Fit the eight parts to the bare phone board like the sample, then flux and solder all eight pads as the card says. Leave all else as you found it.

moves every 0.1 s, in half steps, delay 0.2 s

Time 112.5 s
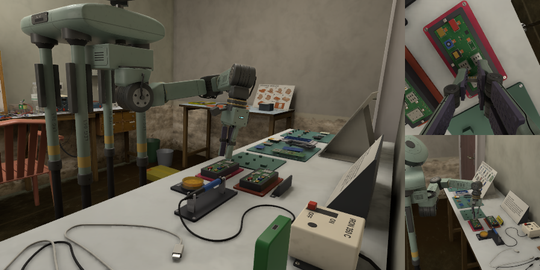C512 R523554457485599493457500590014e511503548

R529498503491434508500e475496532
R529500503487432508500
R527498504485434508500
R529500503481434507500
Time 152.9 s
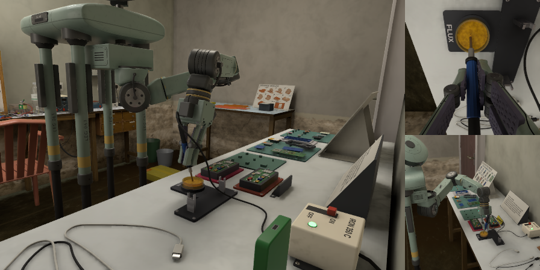C512 R491546412484597480580500440013e523488512

R506468511e496496513
R512466522e494496525
R526478548
R538492573
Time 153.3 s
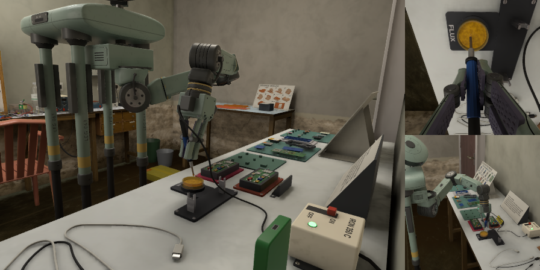C512 R493540415485597480580500440013e522487515

R545500588
R547500590
R544502582e469528586
R536504571e472528567
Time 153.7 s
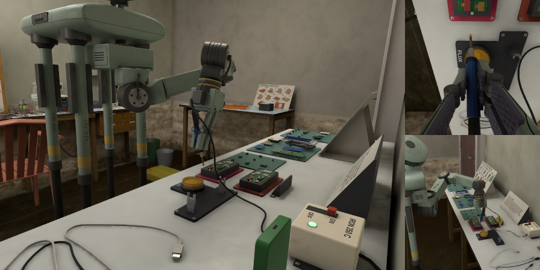C512 R500539429484597479580500440013e519490529

R524512547
R512520526
R505520507
R502516502
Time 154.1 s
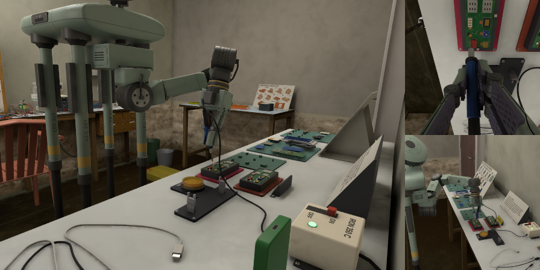C512 R506541442484597479580500440013e513495544

R500512500
R500512500
hold
hold
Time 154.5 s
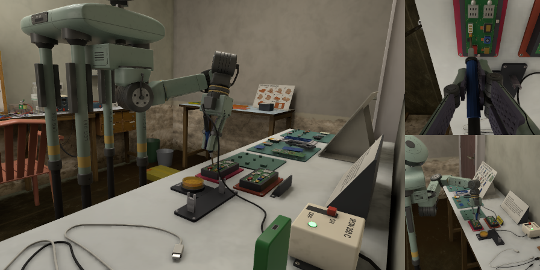C512 R507544443484597480580500440013e513497545

hold
hold
hold
hold
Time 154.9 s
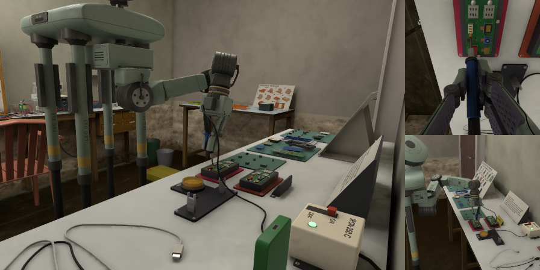C512 R507544443484597480580501440013e513497545

hold
hold
hold
hold
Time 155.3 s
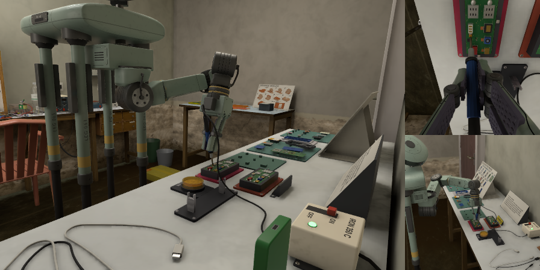C512 R507544443484597480580501440013e513497545

hold
hold
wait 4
R500490500
R504480499
